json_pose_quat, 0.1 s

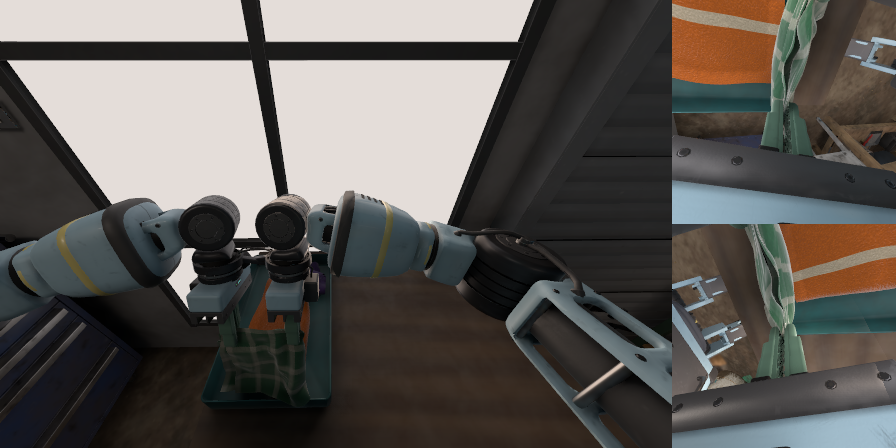R 379 74 159, -34 0 -94, 94 1 -34, 4. L 376 182 159, -35 0 -94, -94 0 35, 4. Base. Head 0 38. Camera 188 0 553, 79 0 -62, 0 -100 0
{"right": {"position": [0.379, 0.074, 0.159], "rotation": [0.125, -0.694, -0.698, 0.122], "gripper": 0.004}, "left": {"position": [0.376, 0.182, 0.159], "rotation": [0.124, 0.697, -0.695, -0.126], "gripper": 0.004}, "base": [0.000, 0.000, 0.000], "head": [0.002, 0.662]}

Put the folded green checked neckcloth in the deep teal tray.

{"right": {"position": [0.402, 0.075, 0.143], "rotation": [0.127, -0.693, -0.699, 0.121], "gripper": 0.005}, "left": {"position": [0.399, 0.181, 0.143], "rotation": [0.123, 0.697, -0.696, -0.125]}}
